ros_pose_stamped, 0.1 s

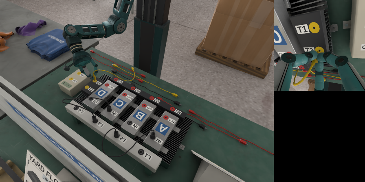R 468 -28 122, -10 30 -95, -67 -73 -16, 2, tips 0 -13 150, 2 1 150, -12 7 150. Base. Camera 918 548 769, -57 -36 -74, -55 83 3
pose: {position: {x: 0.4679, y: -0.0279, z: 0.1217}, orientation: {x: -0.924, y: 0.348, z: 0.102, w: 0.124}}
gripper: {position: 0.0023}
thumb: {thumb_x: 0.0000, thumb_y: -0.0133, thumb_z: 0.1502}
index: {index_x: 0.0015, index_y: 0.0009, index_z: 0.1497}
middle: {middle_x: -0.0115, middle_y: 0.0067, middle_z: 0.1503}
base: {forward: 0.0000, left: 0.0000, turn_left: 0.000}

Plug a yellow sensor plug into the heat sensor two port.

pose: {position: {x: 0.4680, y: -0.0279, z: 0.1196}, orientation: {x: -0.924, y: 0.348, z: 0.101, w: 0.123}}
gripper: {position: 0.0138}
thumb: {thumb_x: -0.0010, thumb_y: 0.0137, thumb_z: 0.1311}
index: {index_x: -0.0105, index_y: -0.0071, index_z: 0.1407}
middle: {middle_x: 0.0175, middle_y: -0.0174, middle_z: 0.1213}
